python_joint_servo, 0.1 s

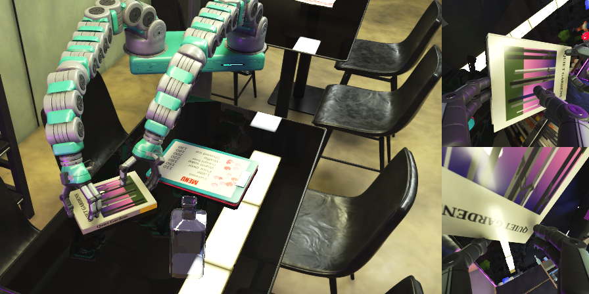R joints 48 31 -19 -2 11 23 -65, 912 -442 35, 46 12 -88, 51 77 37, 68, tips 0 -47 145, 12 37 147, -12 37 147. L joints -36 26 5 5 14 18 131, 810 -292 40, 29 -40 -87, 27 -84 48, 69, tips 0 39 145, 12 -47 146, -12 -47 146. Camera 1934 -291 1065, -77 18 -62, 18 98 6
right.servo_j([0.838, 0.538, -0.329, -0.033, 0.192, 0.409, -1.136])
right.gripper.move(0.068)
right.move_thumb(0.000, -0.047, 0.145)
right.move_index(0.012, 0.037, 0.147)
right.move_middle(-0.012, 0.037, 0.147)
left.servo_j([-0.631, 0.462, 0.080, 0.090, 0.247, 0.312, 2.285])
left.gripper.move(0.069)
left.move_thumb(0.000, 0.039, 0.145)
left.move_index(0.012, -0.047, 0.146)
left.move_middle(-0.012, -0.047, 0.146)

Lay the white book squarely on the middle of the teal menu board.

right.servo_j([0.841, 0.529, -0.333, -0.032, 0.212, 0.416, -1.110])
right.gripper.move(0.053)
right.move_thumb(0.000, -0.035, 0.145)
right.move_index(0.012, 0.038, 0.147)
right.move_middle(-0.012, 0.038, 0.147)
left.servo_j([-0.632, 0.456, 0.080, 0.091, 0.256, 0.313, 2.283])
left.gripper.move(0.056)
left.move_index(0.012, -0.033, 0.146)
left.move_middle(-0.012, -0.033, 0.146)
